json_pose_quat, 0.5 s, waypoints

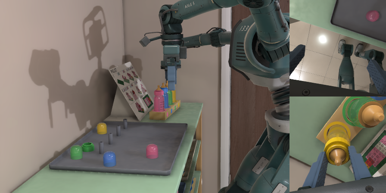R 420 -675 158, 1 -1 -100, 76 65 0, 37. L 365 275 293, 0 0 -100, 0 -100 0, 110. Base. Camera 309 1414 468, 12 -97 -19, -99 -12 -3
{"right": {"position": [0.420, -0.675, 0.158], "rotation": [0.007, 0.421, 0.907, -0.001], "gripper": 0.037}, "left": {"position": [0.365, 0.275, 0.293], "rotation": [0.001, 1.000, 0.001, 0.001], "gripper": 0.110}, "base": [0.000, 0.000, 0.000]}

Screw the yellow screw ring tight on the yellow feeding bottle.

{"right": {"position": [0.421, -0.677, 0.144], "rotation": [0.004, 0.839, 0.544, 0.002], "gripper": 0.027}, "left": {"position": [0.367, 0.273, 0.294], "rotation": [0.000, 1.000, 0.001, 0.000]}}
